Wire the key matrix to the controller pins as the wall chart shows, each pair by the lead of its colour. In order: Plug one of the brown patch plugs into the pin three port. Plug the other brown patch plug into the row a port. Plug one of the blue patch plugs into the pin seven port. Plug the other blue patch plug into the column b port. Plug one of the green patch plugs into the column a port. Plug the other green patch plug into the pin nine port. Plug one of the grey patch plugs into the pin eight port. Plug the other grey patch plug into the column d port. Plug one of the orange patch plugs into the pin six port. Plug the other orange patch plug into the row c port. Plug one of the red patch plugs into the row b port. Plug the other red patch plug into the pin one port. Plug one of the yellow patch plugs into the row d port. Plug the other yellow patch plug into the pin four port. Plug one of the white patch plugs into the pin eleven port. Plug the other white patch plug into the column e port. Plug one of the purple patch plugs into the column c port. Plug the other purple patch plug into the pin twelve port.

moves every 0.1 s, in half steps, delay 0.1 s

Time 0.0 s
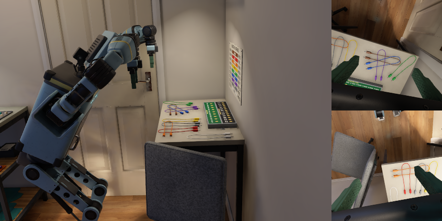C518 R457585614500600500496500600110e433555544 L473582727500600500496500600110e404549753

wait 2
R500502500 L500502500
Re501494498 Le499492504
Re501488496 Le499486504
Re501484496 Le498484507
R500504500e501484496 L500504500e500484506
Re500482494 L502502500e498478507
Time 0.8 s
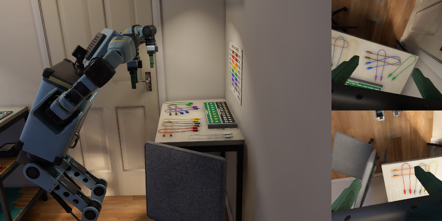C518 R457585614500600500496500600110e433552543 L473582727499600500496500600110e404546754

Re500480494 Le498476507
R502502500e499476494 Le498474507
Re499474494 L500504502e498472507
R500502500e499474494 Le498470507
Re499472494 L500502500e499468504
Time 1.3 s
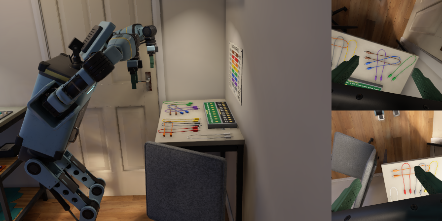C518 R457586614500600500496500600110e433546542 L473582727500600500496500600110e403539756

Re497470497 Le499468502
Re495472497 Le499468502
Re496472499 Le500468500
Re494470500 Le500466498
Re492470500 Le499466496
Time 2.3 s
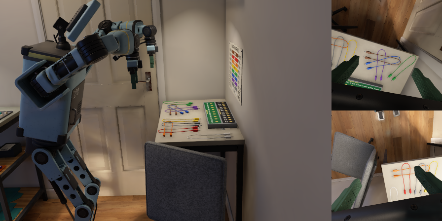C518 R457585614500600500496500600110e428529541 L473582727500600500496500600110e402521755

R500496500
Re499496502 L500498500e500494498
L500496500
hold
hold
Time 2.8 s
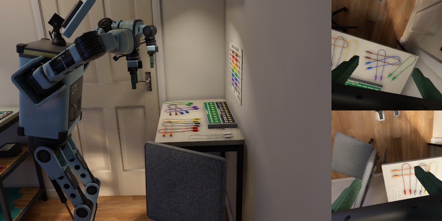C518 R457585614500600500496500600110e427527542 L473582727500600500496500600110e402518754

hold
hold
B501500499
B505501492
B513502479
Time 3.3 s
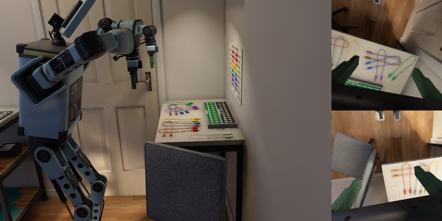C518 R457585614500600500496500600110e427527542 L473582726499600500496500600110e402519754

B522503466
B531504454
B537504443
B542504435
B545504430
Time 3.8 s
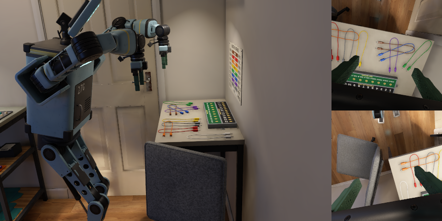C518 R465585601500600500510500599110e426527534 L498582710499600500510500599110e432519747

B547505428
B547505428
B545504431
B541504436
B536504444
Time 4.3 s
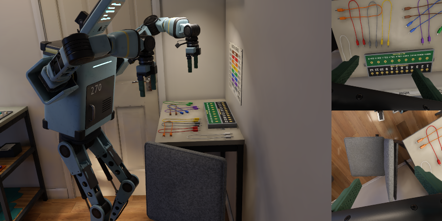C518 R477585573500600500537500593110e420527519 L538582669499600500537500593110e484519723

B529503454
B521502466
B513502479
hold
hold
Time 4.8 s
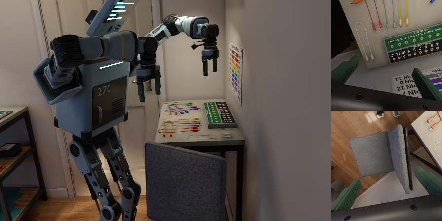C518 R480586555500600500551500586110e415527512 L555582641499600500551500586110e510519702

hold
hold
hold
hold
hold
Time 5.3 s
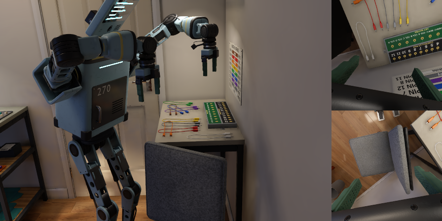C518 R479585555500600500551500586110e415527512 L555582641500600500551500586110e510519703

hold
hold
L500502502500502500500
L503504505500504500500
L507504511500508498500
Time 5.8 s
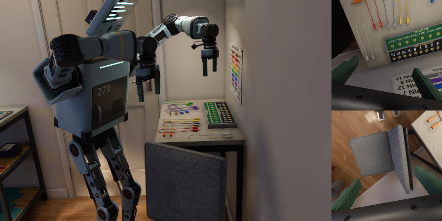C518 R479585555500600500551500586110e415527512 L555582641500600500552500586110e510519703

R500500500 L508504515501512498500
L509506520501518496500
L513508526501522496500
L514510530501524496500
L515512533501528496500
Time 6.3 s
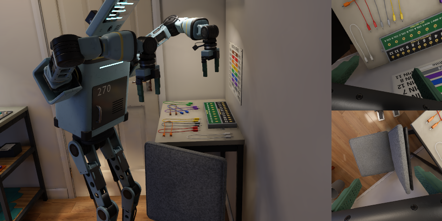C518 R479585555500600500551500586110e415527512 L557584646502600500563498578110e510521707

L516516537502534493500
L517518541502538493500e494512533
L515518544502540493500e494512533
L516520546504542493500
L514522548506546492500
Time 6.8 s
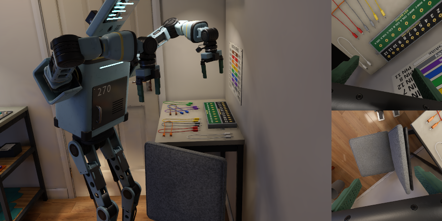C518 R479586555500600500551500586110e415527512 L561589657508600500585493553110e509524716

L514528548507548494500
L514526548506552492500
L512528547508554492500
L507530546508556492500
L507534546508556492500
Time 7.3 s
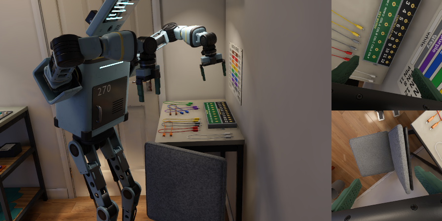C518 R480585555500600500551500586110e415527512 L565596670515599501599485507110e506532727

L506534542510558491500
L504534538512558491500
L501534535513558493500
L500536531513560493500
L499536529512558491500
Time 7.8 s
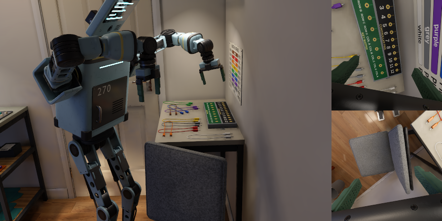C518 R479585555500600500551500586110e415527512 L566605681523597500586480452110e502541738

L496534526512558491500
L495532522512556491500
L494532516512554491500
L493532512512552491500
L494528510512550489500
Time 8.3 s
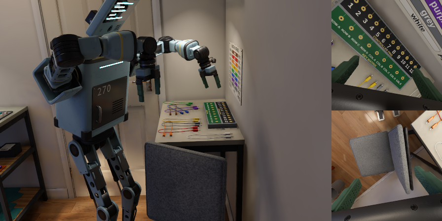C518 R479585555500600500551500586110e415527512 L564615687530595496546482413110e497552746

L494526508512546491500
L493524504512544491500
L492522502510540491500
L494520501510536491500
L494516500508532492500
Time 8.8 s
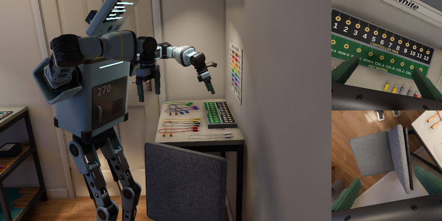C518 R479585555500600500551500586110e415527512 L563622689536593492503490401110e492562751

L493514498508528492500
L495512497506524492500
L495510497505520495500
L498508499505516497500
L498506499503512497500
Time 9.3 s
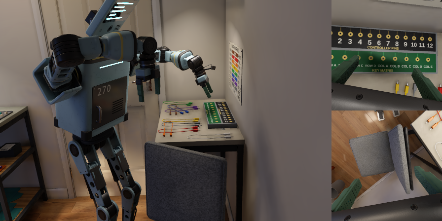C518 R479585555500600500551500586110e415527512 L561626688540591488476498403110e489569753

L498504499501506498500
hold
L500500500
hold
hold
L493502504494492501460
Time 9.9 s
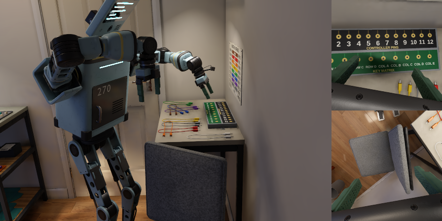C518 R479585555500600500551500586110e415527512 L561627688540591488471500404110e488570753

R498502499 L486506510487480505460
R495502497 L480508511478464510460
R495502495 L478508512470452512460
R492504494 L475510515467442515460
R490506492 L473510517464436520463
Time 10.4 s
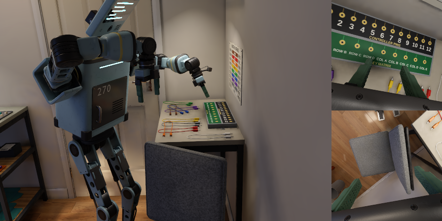C518 R479586555500600500551500586110e415527511 L556628691538591482502480402051e482581755

R489506490 L471508516462436522500
R489506488 L471508516463436524500
R486506487 L471510516463434526500
R486508485 L471510518465434525500
R484508485 L471508518466436527500
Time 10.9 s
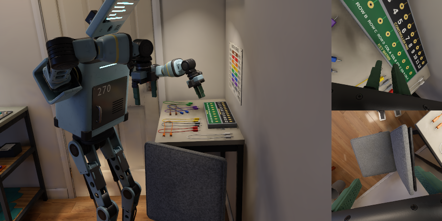C518 R475588551500600500551500586110e411529509 L548631695533590472563457436021e470598754

R484508485 L469508516466436529500
R483508484 L469508518467436531500
R482510484 L471508518467436533500
R481510482 L471508518470436535500
R481508482 L469508518470436536500
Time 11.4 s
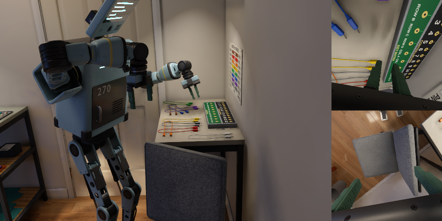C518 R471590547500600500551500586110e406531505 L540633700528588462595470500021e460610751

R481508480 L469508516470436536500
R481510480500502500500e475500492 L471508516472438538500
R479512481e475502492 L471506518473438540500
R479510483 L469506518473438542500
R481510480 L469508516474438544500
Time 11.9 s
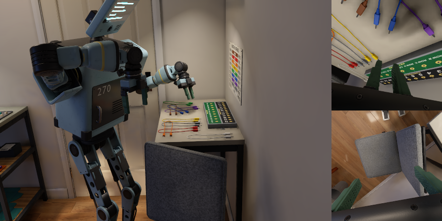C518 R465593542500600500552500586110e399532502 L531635704522585453580512559021e451618747

R481510480 L471510516474440544500
R479510483 L471510518476440545500e474506496
R479510483 L471508516477442547500e472490511
R481510482 L471508516477442549500e473492509
R483510484 L471510516480442551500
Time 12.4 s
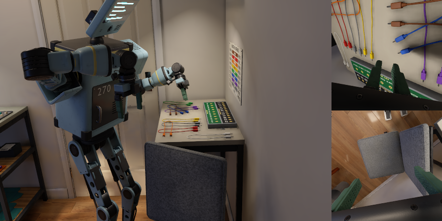C518 R460596536500600500552500586110e392535499 L523637709516581444523552582021e443620745

R483508484 L472510513480442551500e476498502
R483508484 L472510513480444552500e471482516
R484508485 L472510513483444554500e474484513
R484506487 L474510513483446554500e478494503
R486508487 L476514510483446556500
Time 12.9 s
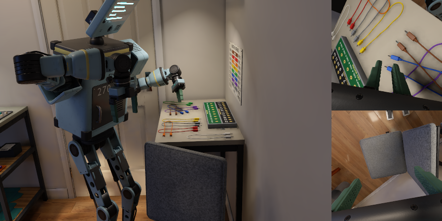C518 R455598532500600500552500586110e386538497 L515640712510576436451560564021e436618747

R489506488 L475514508486446557500
R489506490 L477516506486448557500
R490506492 L479518505488450557500
R492504492 L482518501489454556500
R494502493 L485518498490460550500
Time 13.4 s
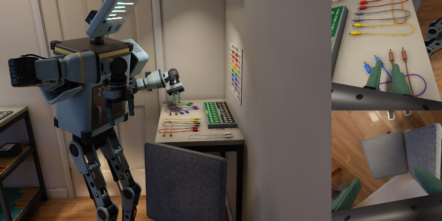C518 R452599529500600500552500586110e382540496 L508644714503570429405525520021e432618747

R497502497 L490520494493470537500
R498502499 L494520493496482524500
L499512494499492513500
hold
hold
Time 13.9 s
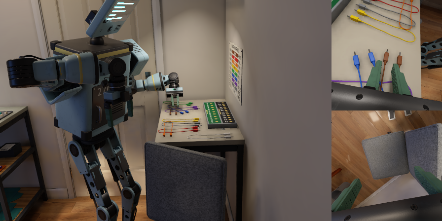C518 R451600528500600500552500585110e381541496 L507648713500567426400500499021e430618746

hold
L498506484
L497516466
L498524459
L499528463
L499530473
